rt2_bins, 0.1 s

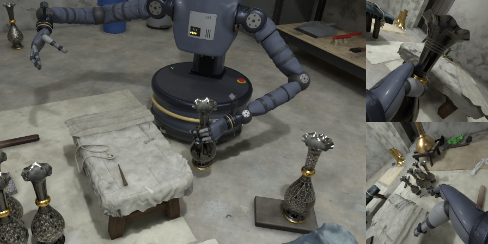R 530 -503 490, 25 81 -54, 87 -43 -24, 96, tips 15 -12 123, 21 106 124, 4 106 125, -13 107 122, -28 104 102. L 462 94 252, 6 -94 -35, -100 -5 -4, 0, tips 18 -59 116, 21 -72 124, 5 -40 121, -12 -59 120, -27 -85 110. Camera 1656 392 1056, -81 -24 -53, -31 95 6

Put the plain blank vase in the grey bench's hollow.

0 128 128 128 128 128 128 0 128 128 128 128 128 128 128 128 128 128 128 128 128 128 128 130 124 139 137 120 128 255 128 128 128 128 128 128 128 128 128 128 128 128 128 128 128
